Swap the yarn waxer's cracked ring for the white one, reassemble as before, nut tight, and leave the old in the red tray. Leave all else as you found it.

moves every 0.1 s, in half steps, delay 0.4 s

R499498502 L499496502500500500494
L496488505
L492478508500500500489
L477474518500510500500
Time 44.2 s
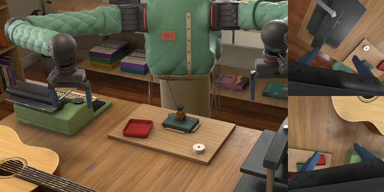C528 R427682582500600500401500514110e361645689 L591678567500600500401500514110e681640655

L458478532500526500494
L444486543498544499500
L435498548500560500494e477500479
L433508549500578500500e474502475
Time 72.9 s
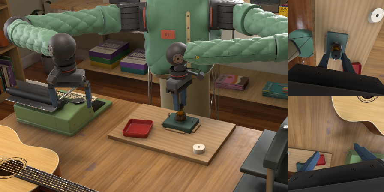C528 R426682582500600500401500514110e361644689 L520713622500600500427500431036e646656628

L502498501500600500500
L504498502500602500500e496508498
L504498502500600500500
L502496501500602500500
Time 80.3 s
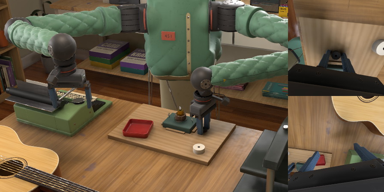C528 R427682582500600500401500514110e361645689 L540732609500600500438500422036e663666637

L498460504500500500503
L490442507
L480436515498500499504
L462432527e461466479
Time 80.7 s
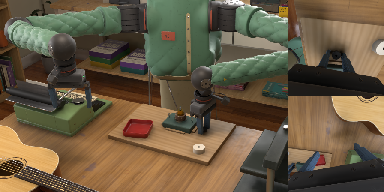C528 R427682582500600500401500514110e361645689 L540731609500600500438500422036e663665637

L445430537500500500504
L433438543
L433450543
L447472536
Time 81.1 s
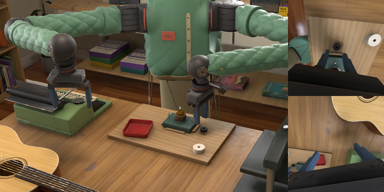C528 R427682582500600500401500514110e361645689 L537720612500600499438500422043e662661637

L465488526
L485496515
hold
hold
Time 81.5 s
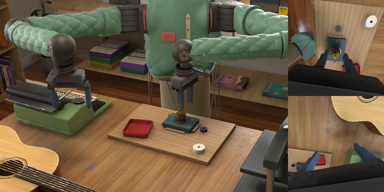C528 R426682582500600500401500514110e362646689 L523708620500600500438500422047e650654631

L502498501
hold
hold
hold
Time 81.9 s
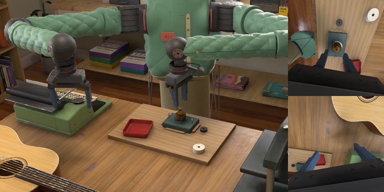C528 R427682582500600500401500514110e362646689 L520707623500600500438500422047e646653629

hold
L504498502
hold
L502498501
hold
L502506501
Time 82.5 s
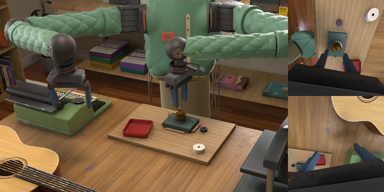C528 R426682582500600500401500514110e362646689 L520708622500600500438500422047e646653629

L502520501
L502530501
L502536501
L502534501e495520496
L502524501
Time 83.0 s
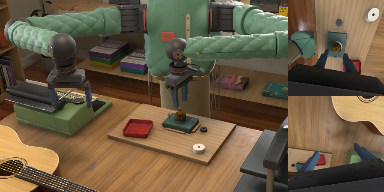C528 R426682582500600500401500514110e362646689 L520709622500600500438500422047e646654629

L501512503
hold
hold
L502496501500500500460
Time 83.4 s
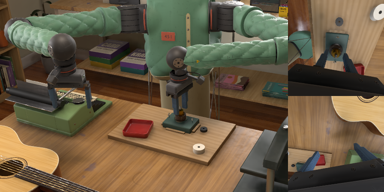C528 R426682582500600500401500514110e362646689 L520717622500600500438500422047e646657628

L502496501500500500460
L502496501500500500460
L501498503499500502461
hold
hold
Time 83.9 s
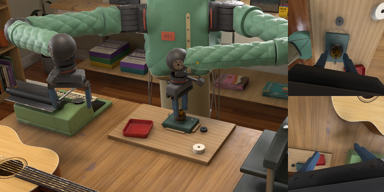C528 R426682582500600500401500514110e362645689 L520718622501600500438500422047e645658628

L504498502
hold
hold
hold
